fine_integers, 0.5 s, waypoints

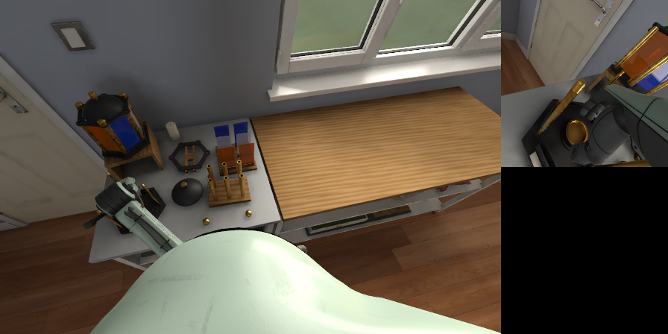R 501 363 795, 1 0 -100, 90 44 1, 63, tips 20 15 149, 31 96 150, 8 98 150, -13 48 80. Base. Camera 101 -13 1509, 56 -10 -82, -18 -98 0
50149,36285,79521,16556,26611,75,6328,1960,1477,14875,3082,9610,14998,798,9820,15008,-1349,4818,7979,0,0,0

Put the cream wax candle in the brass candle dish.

51320,35506,92186,16552,26618,38,5999,1948,1600,14874,3065,9545,14997,796,9552,15009,-1350,4920,7976,2,0,1
